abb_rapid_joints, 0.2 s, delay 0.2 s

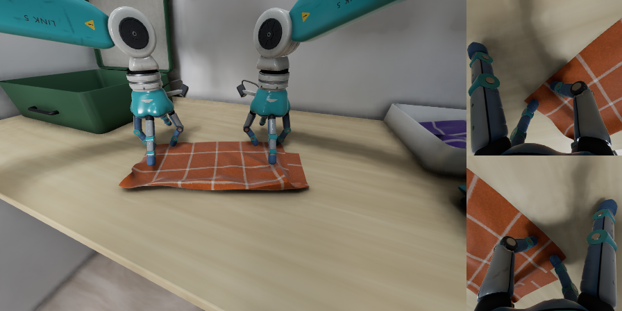R joints 92 20 -99 62 -77 68 -34, 531 -48 813, 0 0 -100, 3 -100 0, 32, tips 0 -23 123, 93 0 111, 0 22 123, -96 0 108. L joints 72 46 -76 87 -98 79 -23, 507 203 813, 0 0 -100, 20 -98 0, 31, tips 0 22 123, 95 0 109, 0 -22 123, -93 0 111. Torso joints 404. Base. Head 4 34. Camera 165 6 1014, 83 6 -56, 7 -100 0
T_ROB_R: MoveAbsJ [92.0,19.5,-98.5,62.0,-77.3,67.7,-34.1], vmax, fine, tool0;
T_ROB_R: g_MoveTo 31.8;
T_ROB_R: Set_thumb [0.0,-23.2,122.8];
T_ROB_R: Set_index [93.4,0.0,111.1];
T_ROB_R: Set_middle [0.0,22.1,122.8];
T_ROB_R: Set_ring [-96.0,0.0,108.4];
T_ROB_L: MoveAbsJ [72.5,45.7,-75.6,86.8,-97.8,79.1,-22.7], vmax, fine, tool0;
T_ROB_L: g_MoveTo 30.8;
T_ROB_L: Set_thumb [0.0,22.0,122.6];
T_ROB_L: Set_index [95.4,0.0,109.4];
T_ROB_L: Set_middle [0.0,-22.2,123.0];
T_ROB_L: Set_ring [-93.3,0.0,111.1];
Set_torso [403.9];
Set_base [0.0,0.0,0.0];
Set_head [4.1,34.0];

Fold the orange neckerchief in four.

T_ROB_R: MoveAbsJ [91.8,18.9,-98.5,61.3,-77.2,67.8,-34.3], vmax, fine, tool0;
T_ROB_R: g_MoveTo 22.6;
T_ROB_R: Set_thumb [0.0,-17.6,123.2];
T_ROB_R: Set_index [96.0,0.0,108.5];
T_ROB_R: Set_middle [0.0,17.4,123.1];
T_ROB_R: Set_ring [-95.9,0.0,108.3];
T_ROB_L: MoveAbsJ [72.5,45.3,-75.7,86.4,-97.8,79.2,-22.7], vmax, fine, tool0;
T_ROB_L: g_MoveTo 20.1;
T_ROB_L: Set_thumb [0.0,16.3,123.0];
T_ROB_L: Set_index [97.0,0.0,107.8];
T_ROB_L: Set_middle [0.0,-15.8,123.0];
T_ROB_L: Set_ring [-97.0,0.0,107.5];
